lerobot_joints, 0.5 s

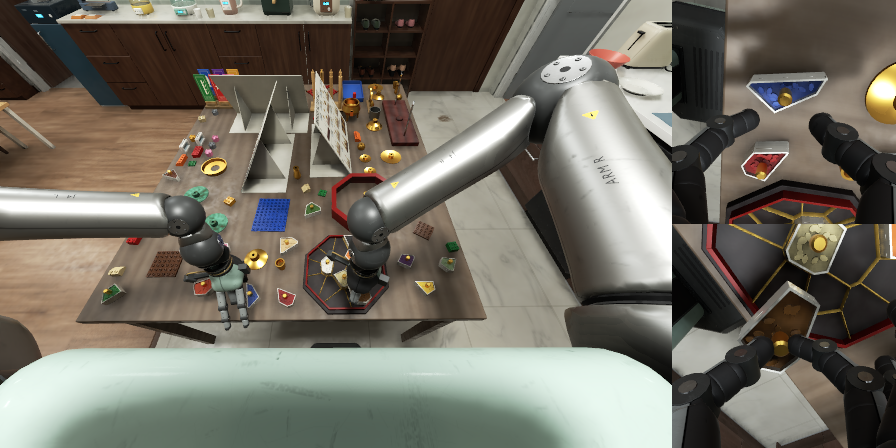R joints 101 12 -122 130 -62 -11 -133, 325 -63 121, 2 -2 -100, 90 -43 3, 8, tips 0 -16 144, 23 77 145, 0 10 146, -23 77 145. L joints 94 58 -124 132 -65 -17 -14, 334 269 90, -2 -1 -100, 99 12 -3, 36, tips 0 28 145, 23 -102 129, 0 -26 146, -23 -102 129. Torso joints 790. Base. Head 0 56. Camera 124 5 725, 56 0 -83, 0 -100 0
{"right_j1.pos": 100.9, "right_j2.pos": 12.5, "right_j3.pos": -121.8, "right_j4.pos": 129.7, "right_j5.pos": -61.7, "right_j6.pos": -10.6, "right_j7.pos": -132.8, "right_grip.pos": 7, "right_thumb_x.pos": 0.0, "right_thumb_y.pos": -16.1, "right_thumb_z.pos": 144.3, "right_index_x.pos": 23.0, "right_index_y.pos": 77.1, "right_index_z.pos": 144.8, "right_middle_x.pos": 0.0, "right_middle_y.pos": 9.9, "right_middle_z.pos": 146.5, "right_ring_x.pos": -23.0, "right_ring_y.pos": 77.1, "right_ring_z.pos": 144.8, "left_j1.pos": 94.0, "left_j2.pos": 58.1, "left_j3.pos": -123.9, "left_j4.pos": 131.7, "left_j5.pos": -64.9, "left_j6.pos": -16.7, "left_j7.pos": -13.9, "left_grip.pos": 28, "left_thumb_x.pos": 0.0, "left_thumb_y.pos": 27.6, "left_thumb_z.pos": 144.7, "left_index_x.pos": 23.0, "left_index_y.pos": -102.2, "left_index_z.pos": 129.3, "left_middle_x.pos": 0.0, "left_middle_y.pos": -25.7, "left_middle_z.pos": 146.5, "left_ring_x.pos": -23.0, "left_ring_y.pos": -102.2, "left_ring_z.pos": 129.3, "t1.pos": 789.7, "forward.pos": 0.0, "left.pos": 0.0, "turn_left.pos": 0.0, "pan.pos": -0.1, "tilt.pos": 55.7}

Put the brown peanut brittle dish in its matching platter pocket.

{"right_j1.pos": 99.6, "right_j2.pos": 11.8, "right_j3.pos": -122.5, "right_j4.pos": 128.8, "right_j5.pos": -60.9, "right_j6.pos": -12.0, "right_j7.pos": -135.8, "right_grip.pos": 0, "right_thumb_x.pos": 0.0, "right_thumb_y.pos": -5.7, "right_thumb_z.pos": 140.1, "right_index_x.pos": 23.0, "right_index_y.pos": 77.2, "right_index_z.pos": 144.8, "right_middle_x.pos": 0.0, "right_middle_y.pos": -7.5, "right_middle_z.pos": 138.1, "right_ring_x.pos": -23.0, "right_ring_y.pos": 77.2, "right_ring_z.pos": 144.8, "left_j1.pos": 92.2, "left_j2.pos": 57.7, "left_j3.pos": -124.5, "left_j4.pos": 130.4, "left_j5.pos": -63.6, "left_j6.pos": -18.1, "left_j7.pos": -15.6, "left_grip.pos": 28, "left_thumb_x.pos": 0.0, "left_thumb_y.pos": 28.0, "left_thumb_z.pos": 144.6, "left_index_x.pos": 23.0, "left_index_y.pos": -101.9, "left_index_z.pos": 129.5, "left_middle_x.pos": 0.0, "left_middle_y.pos": -25.3, "left_middle_z.pos": 146.4, "left_ring_x.pos": -23.0, "left_ring_y.pos": -101.9, "left_ring_z.pos": 129.5, "t1.pos": 789.8, "forward.pos": 0.0, "left.pos": 0.0, "turn_left.pos": 0.0, "pan.pos": 0.0, "tilt.pos": 55.6}
